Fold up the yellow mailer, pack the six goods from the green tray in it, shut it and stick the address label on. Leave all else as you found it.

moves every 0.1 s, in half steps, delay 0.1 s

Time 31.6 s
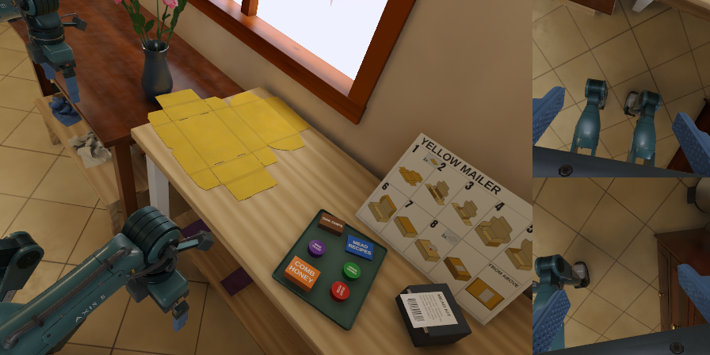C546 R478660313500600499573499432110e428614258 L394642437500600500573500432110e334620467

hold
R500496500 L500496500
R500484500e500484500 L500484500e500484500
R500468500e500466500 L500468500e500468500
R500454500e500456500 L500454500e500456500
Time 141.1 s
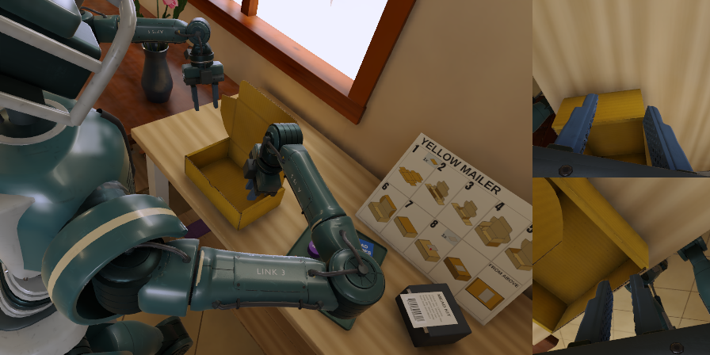C546 R517663388486598515523518404015e550615307 L483660467518595474591494541047e399617467

R465538553497444460495 L564502545460446505505
R471548552496448464500 L578502519476466503500
R476564548497456468495 L590500492
R485586542500474482500 L569500480502498500500
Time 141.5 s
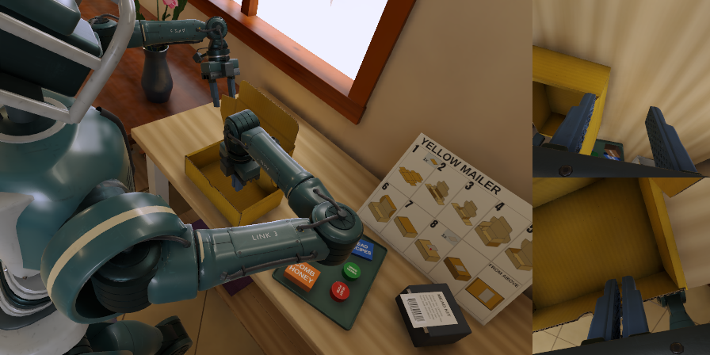C546 R510672399508599511561503421000e546614328 L498661473525588459574510566052e414618465

R492598537 L535500484
R497584523 L508502492
R498558509
R500538500
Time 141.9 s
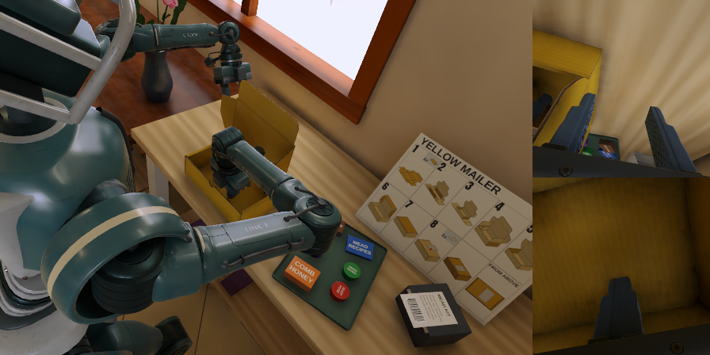C546 R509690406513598511567500426000e542622338 L505661470525588460574509567052e422618463

R500530498 L500500500
R500526500
R502528500
R502530500
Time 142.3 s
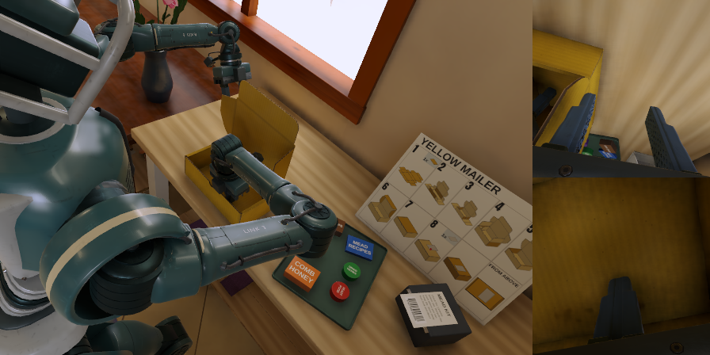C546 R509694406513598512567500426000e541625338 L505660470526588460574508567052e422618463

R502532500
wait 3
L503502503
L505502505
hold
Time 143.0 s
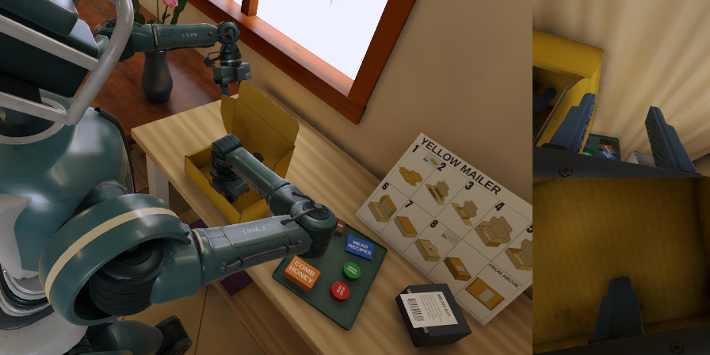C546 R509694406513598512567500426000e541625338 L505660470526588460574508567052e422618463

L503502503
hold
hold
L484504493499500496500
L467504483499500494500
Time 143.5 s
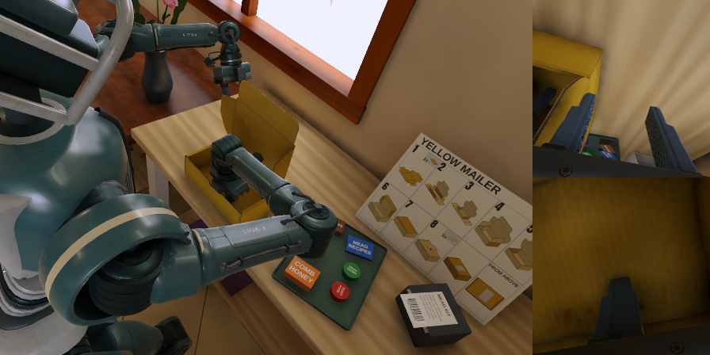C546 R509694406513598512567500426000e541625338 L505660470526588460574508567052e422618463

L461504474497500488500
L472502465494500483500
L478506458490500482500
L487504452486500485500
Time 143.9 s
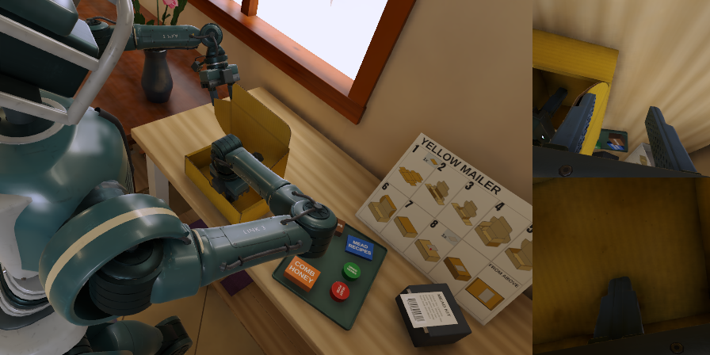C546 R509694406513598512567500426000e541625338 L497661463535584459574502567052e408621466

L498500447487500489500
L508496447488500492500
L513490450490502494500
L516484453494502493489e496498501
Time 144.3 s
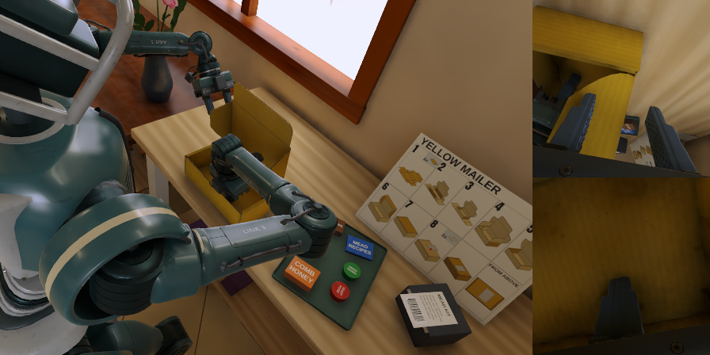C546 R509694406513598512567500426000e541625338 L497660453541578453574501567052e401625466

L527478463497500488500e502496502
L538478477499500488474e516496500
L542480486496500491500
L536488494495500495481
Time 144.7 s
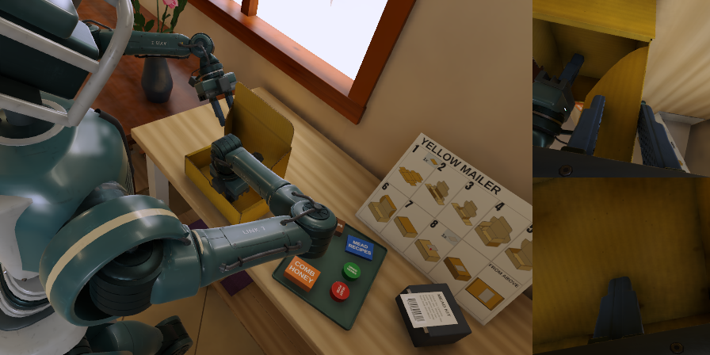C546 R509694406513598512567500426000e541625338 L502656446547574452575496566030e402624466

L529492500495500497500
L521498503496500499491
L513500503498500498492
L507502503498500500495
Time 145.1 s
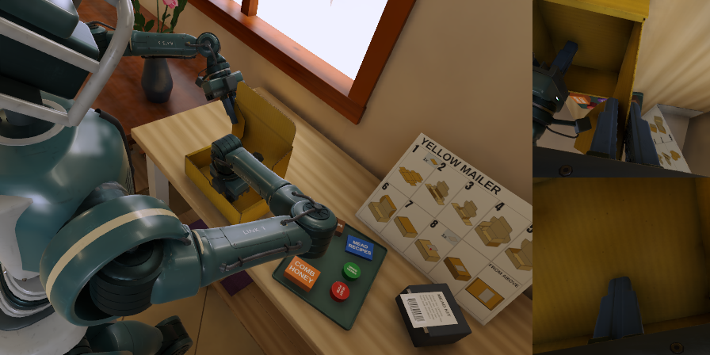C546 R509694406513598512567500426000e541625338 L507654446548572450574496567008e406624466

hold
hold
hold
L504502501500500500509
L497500503
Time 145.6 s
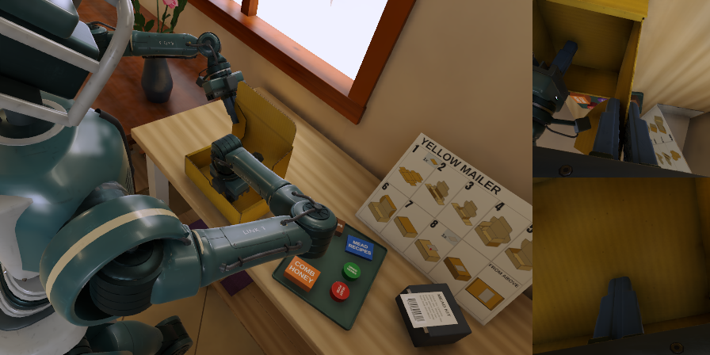C546 R509694406513598512567500426000e541625338 L507654446548572450575497566006e407624466

R500526500 L487500507498500500520
R500504498 L481498515
R497470497 L478498513500498500520
R494416491 L477496509
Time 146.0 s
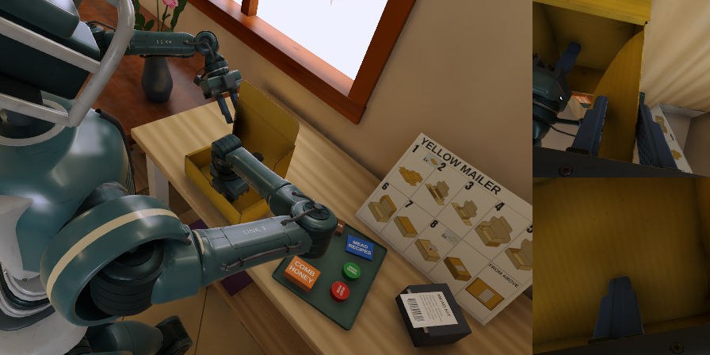C546 R509694406513598512567500426000e541625338 L504654447548572449575497566030e404624466

R493376485500500500514 L474494510500500500514
R507382470500500500511 L461496527
R524406453500500500525 L444496541502500502505
R541436437 L421488539512498506500
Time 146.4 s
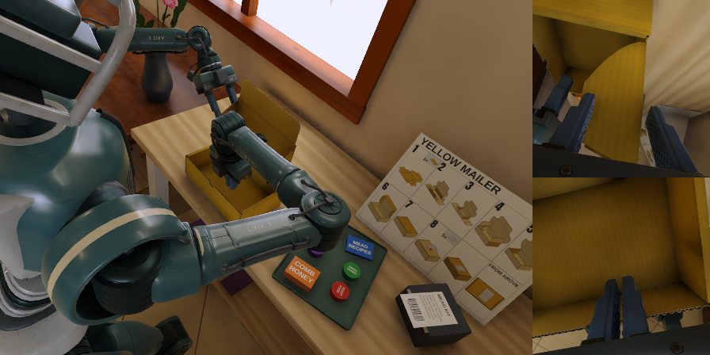C546 R508673402513598512567500426010e544615335 L498652450548572450575497567053e399624466

R550460429498502500529 L401482524523498511504
R555474424 L391480508530498516500
R557476426498502500526 L390482494535498519508
R561474433498508500500e509484412 L389482488537496520500
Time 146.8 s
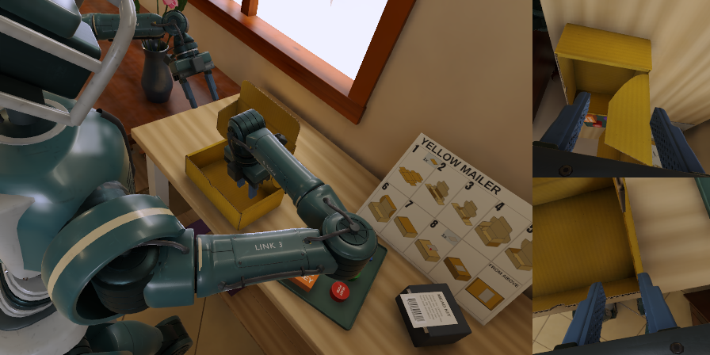C546 R518663388513598512566500425039e549609318 L479649456544581461574492567062e382618466

R563466443498518502522e503480421 L390482486535496519500
R567458460497538507500 L403484487531496518500
R570450476498560511520 L420486489526498515500
R572446490496570511500 L454492494516500509500
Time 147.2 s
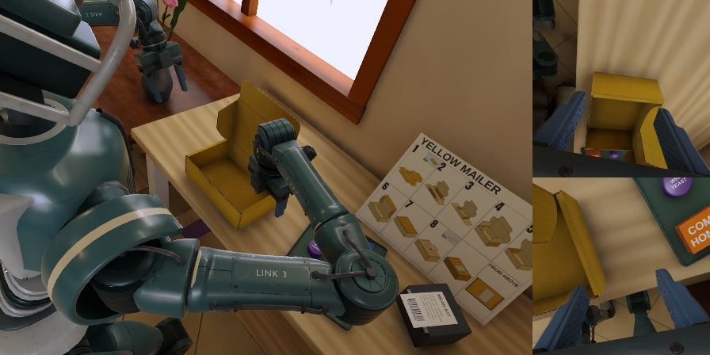C546 R531656376512599510555501417070e550606301 L457645453534593485573484566070e366613461

R571444496496570511520 L481498498505500505500
R570444501496570511500 L498502500
R570444501498570511517
R566446500498564509500
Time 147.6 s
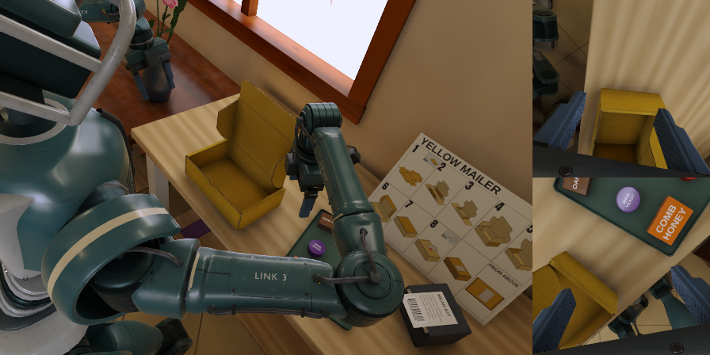C546 R546644374506600503507502400099e550602300 L451644452530595492574483566070e362612459

R557454499497554507500
R533474501499534504500
R512492499
L500500500
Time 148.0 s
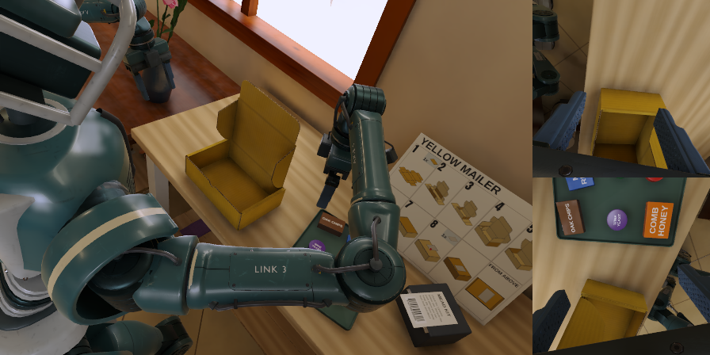C546 R557635374500600500469500405110e549599302 L451644452529595491574483566070e362612459

R500500500
hold
hold
L500498498
R498500500 L497498497
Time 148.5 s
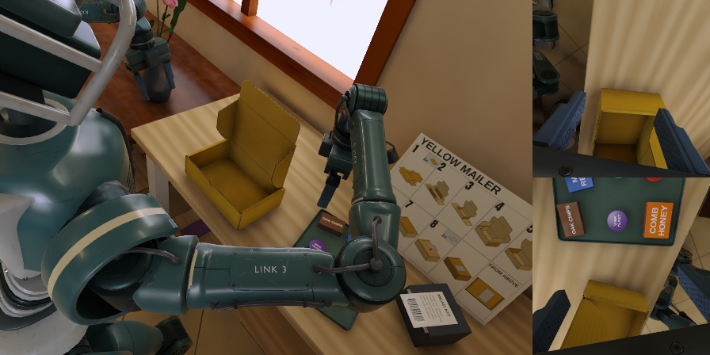C546 R558634374500600500468500405110e549599302 L451644452529595491574483566070e362612459

hold
hold
hold
R536546504497500495489
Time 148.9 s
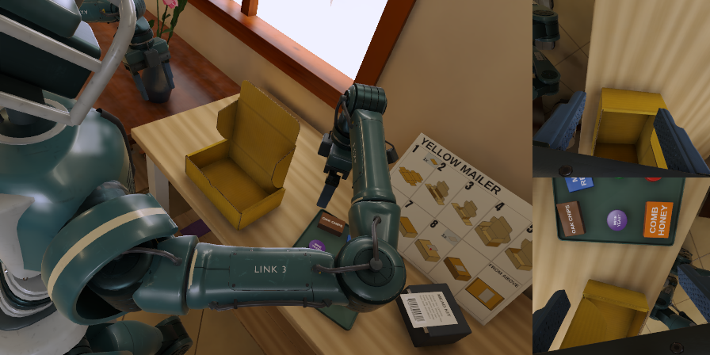C546 R557634374500600500469500405110e549599302 L450644452530595491574483566070e362612459

R572592508495500489479e504528507
R589618511495500487500e504532518
R589614511496498484480e503534524
R587614511495498485500e503544530 Le498498498
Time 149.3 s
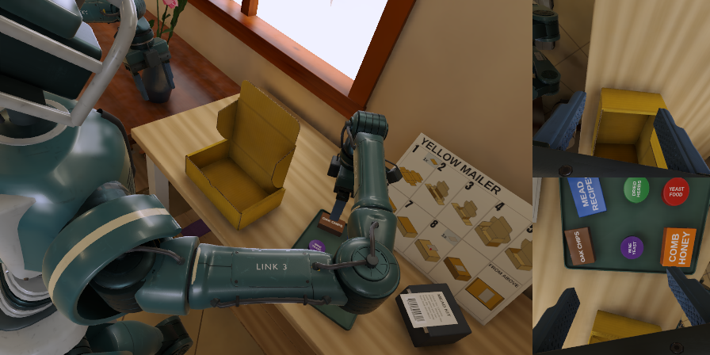C546 R571653376507600497468500405085e550603304 L450644452529595491574483566070e362612459

R587612511495500485489
R580604511497500486500
R567588507497500486500
R540552505
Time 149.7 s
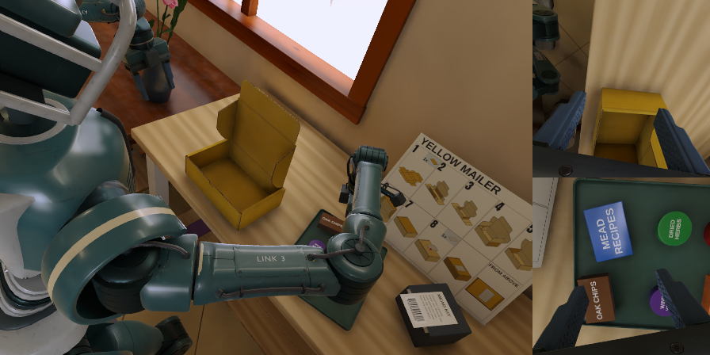C546 R588675377517598493468499405070e550612312 L450644452529595491574483566070e362611459

hold
hold
hold
hold
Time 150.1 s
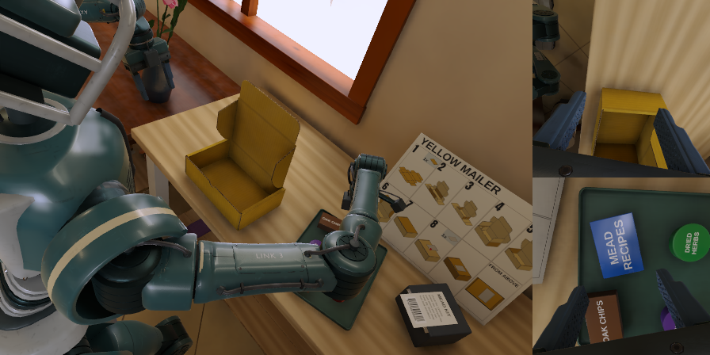C546 R592679378519598493468499405070e549615315 L450644452530595491574483566070e362612459

hold
R517532494
R532560489502502500500
R528562489
R515542495
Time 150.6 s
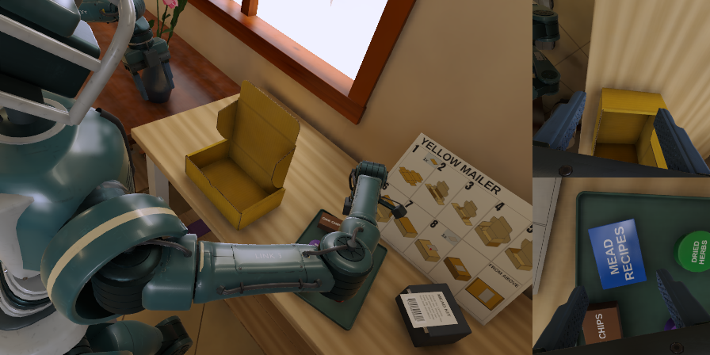C546 R595685377519598493468500405070e549618316 L450644452530595491574483566070e362612459

R506532499
R506532499
R504520499
hold
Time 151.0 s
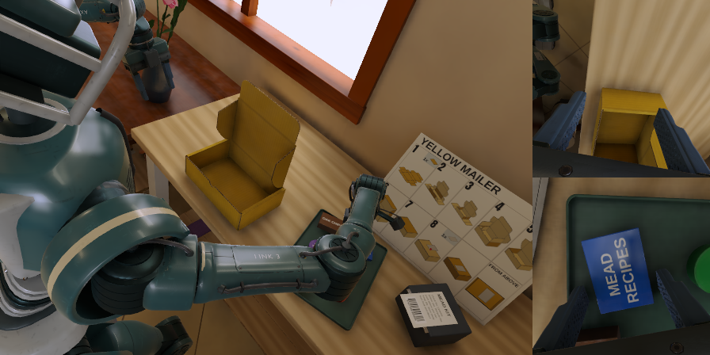C546 R597693376520598493468500405070e548622318 L450644452530595491574483566070e362612459

hold
R500504500500500500471
hold
hold
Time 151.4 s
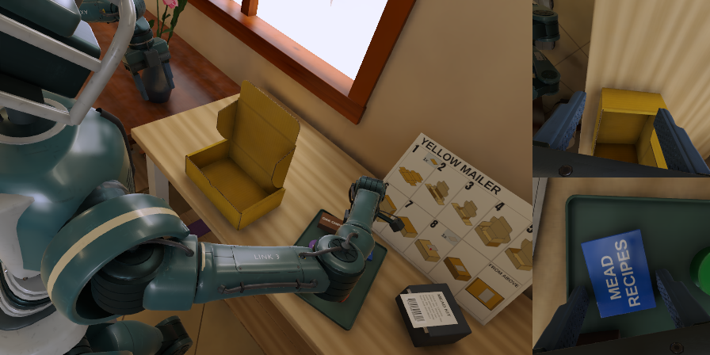C546 R598694376520598494468501405065e548622317 L450644452530595491574483566070e362612459

hold
hold
hold
R497450503498496500500
R489398507498488500500
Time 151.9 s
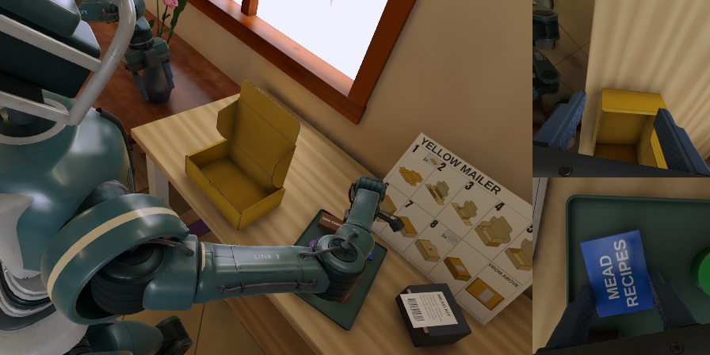C546 R598694376520598494468501405054e548622318 L450644452530595491574483566070e362612459

R469376509500472500500
R441398503500456500500
R409442498498446500500
R383480492498444502500
